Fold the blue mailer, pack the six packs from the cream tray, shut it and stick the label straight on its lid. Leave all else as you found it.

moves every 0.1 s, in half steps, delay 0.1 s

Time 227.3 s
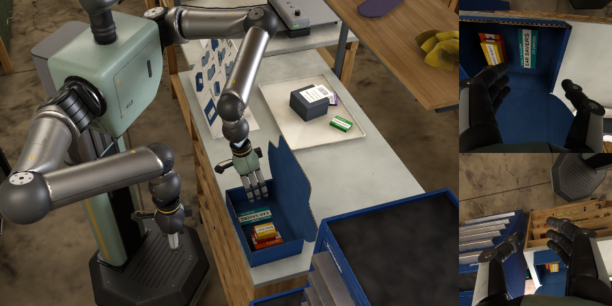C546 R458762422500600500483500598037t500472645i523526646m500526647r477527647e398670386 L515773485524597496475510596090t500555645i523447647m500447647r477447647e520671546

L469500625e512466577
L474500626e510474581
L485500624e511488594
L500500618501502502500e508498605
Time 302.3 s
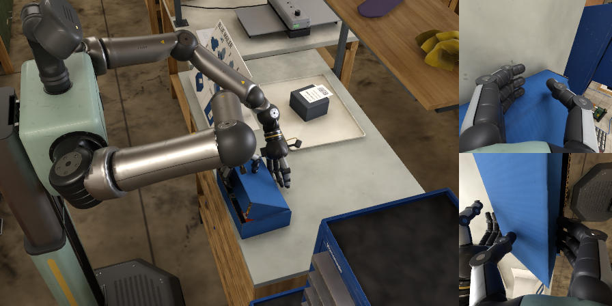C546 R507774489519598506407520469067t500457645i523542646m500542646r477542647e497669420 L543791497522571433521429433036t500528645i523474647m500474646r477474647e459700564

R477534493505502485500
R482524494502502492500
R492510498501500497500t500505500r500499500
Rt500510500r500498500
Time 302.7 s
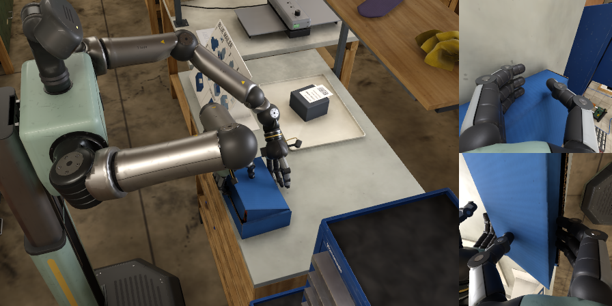C546 R504780489530595510410531471072t500453644i523542646m500542646r477542646e498673421 L543791497522571433521429432036t500528645i523474647m500474646r477474647e459700564

hold
R497502499497500507500i500497500 Lr500500499
R499504498491500527500m500497500r500497500
R499504498484500550500t500508500
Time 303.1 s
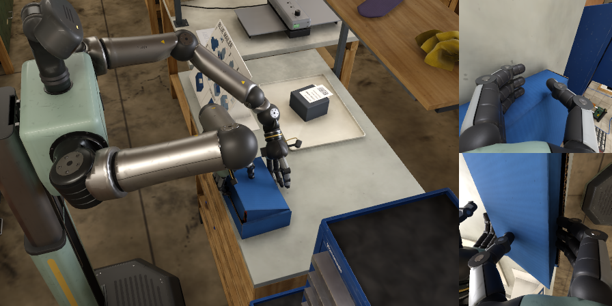C546 R504780489529595510410531471070t500454645i523542646m500543646r477543646e498673421 L543791497522571433521429432036t500528645i523474647m500474646r477474647e459700564

R506500501482500558500
R511498503483500557500t500507500i500496500m500496500r500496500
R518502506489500540500t500508500i500495500m500495500r500495500
R523508507496500517500 Lr500501500
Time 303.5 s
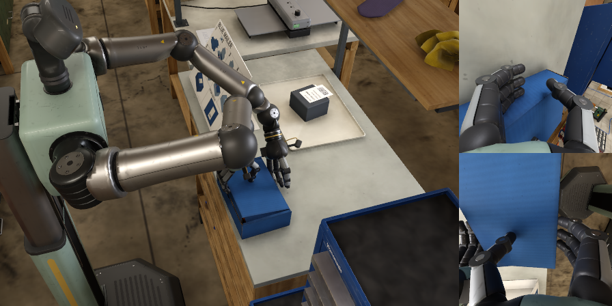C546 R505780489494600498405493469068t500458644i523543646m500543647r477544646e498675425 L543791497522571433521429432036t500528645i523474647m500474646r477474646e459700564

R513512506503500489500t500495501i500501500m500501500r500501500 Lr500501501
R503516501508500474500t500491501m500502500r500502500e502500487 Lr500500501
R496510498507500481500t500489501e502500487
R498504497503500493500t500490500e501502497
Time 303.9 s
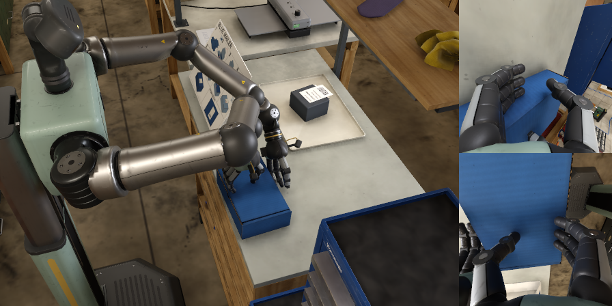C546 R508783490497600499405496469059t500463645i523540646m500540647r477540646e499676426 L542791497522571433522429432036t500528645i523474647m500474646r477474647e459700565

Rt500494500
Rt500499500
hold
Rt500501500
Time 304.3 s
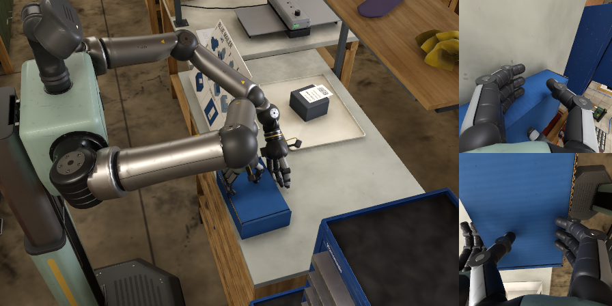C546 R508783490500600500405500469068t500456645i523541646m500541647r477541646e499676425 L542791497522571433522429432036t500528645i523474647m500474646r477474647e459700564

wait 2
R497498499t500501500
R497500499500500500500 Lr500501500
R496506500504500491500t500502500
R491514501506500480500 L497500499
R491512501506500482500
Rt500500501m500499501 Lr500499500
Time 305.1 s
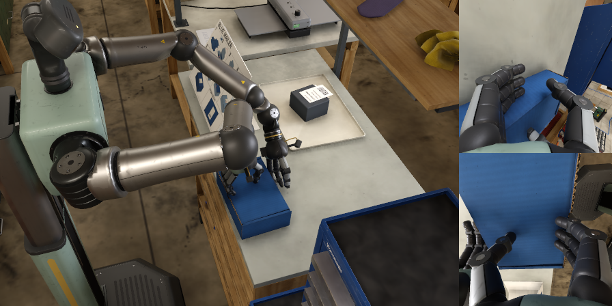C546 R508784490507600502405507469067t500457645i523541646m500541646r477541646e499676424 L542791497522571433522429432036t500528645i523474647m500474646r477475647e459700564

Rt500500501i500502501
Rt500499500r500502501
R499514503i500503502m500501502 L499498503
R500500500 L514468515500494504500
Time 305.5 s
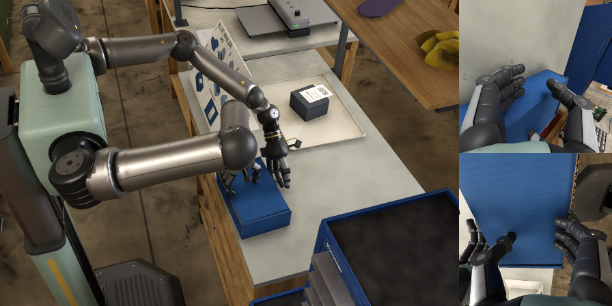C546 R508784490508600502405509469065t500457645i523540646m500540646r477540646e499676424 L542791497522571433522430432036t500528645i523474647m500474646r477474647e459701564

R503482501r500502502 L531430535502488511500
R524476493499502506500r500501501 L521408560504472526500
R546480483496502517500t500501500i500500499r500499500 L493410577506458541500
R539488483497500514500i500499499m500500499 L476414587509450546500
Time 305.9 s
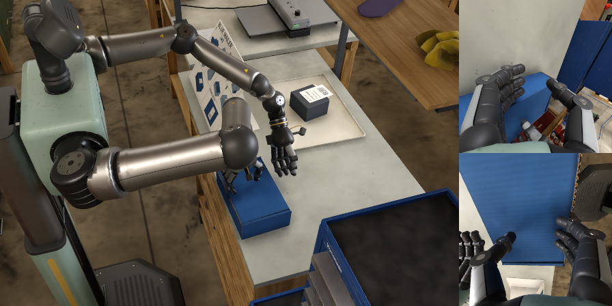C546 R510781490507600502405507469067t500457645i523542648m500541648r477542647e498675423 L547779505522574436536433435036t500528645i523474647m500474646r477474647e459692567

L471418586510448548500
R502496499500500500500m500500499 L464424571507444545500
L458436554503440543500
L454444540502438538500
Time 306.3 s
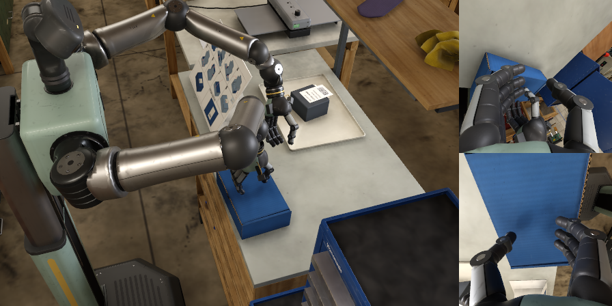C546 R516780487500600500405500469066t500457645i523541647m500541647r477541647e499675423 L541762523519584448577455455036t500528645i523474647m500474646r477474647e453678575

L453446534502438538500
R497500499 L452446532502438538500
L451448530501438537500
L451448530501436537500
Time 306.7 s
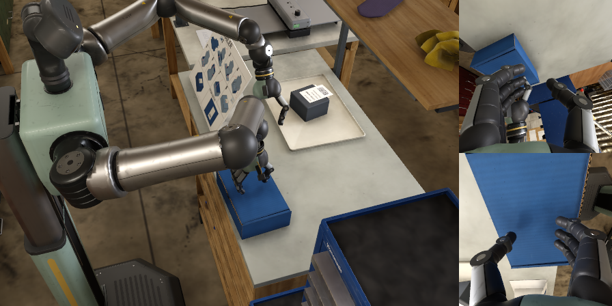C546 R516780488500600500405500469066t500457645i523541647m500541647r477541647e498675423 L531750531517589457598480497036t500528645i523474647m500474646r477474647e446671583

L453450531501440537500
L468466520501460525500
L485486507502484511500
hold
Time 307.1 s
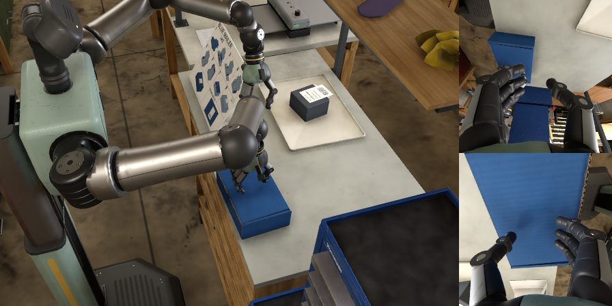C546 R515780488500600500405500469066t500457645i523541647m500541647r477541647e499675423 L522740537513592464592502538036t500528645i523474647m500474646r477474647e441666586

hold
L498498497
hold
Rt500498500i500502500m500502500r500502500
